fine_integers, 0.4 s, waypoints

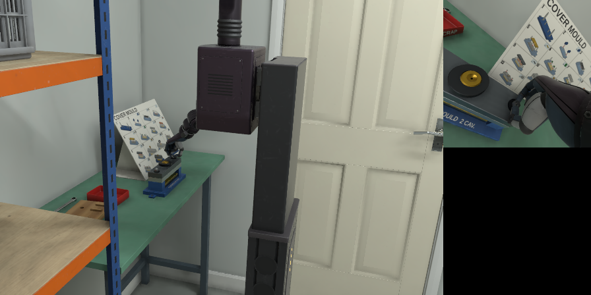R 392 -458 92, -1 0 -100, 98 -18 -1, 2, tips 15 29 89, 15 50 91, 6 37 53, -8 35 48, -18 35 43. Base. Camera -247 1107 663, 25 -92 -30, -96 -28 4
39238,-45828,9239,-24070,-20133,60,240,1490,2854,8947,1520,4962,9103,571,3747,5319,-815,3520,4752,-1813,3466,4322,0,0,0

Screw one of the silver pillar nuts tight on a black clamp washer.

39091,-45676,9288,-30062,-9267,48,0,1562,3422,8668,1624,4338,8794,572,3749,5310,-902,3632,4646,-1786,3468,4314,-2,-1,4
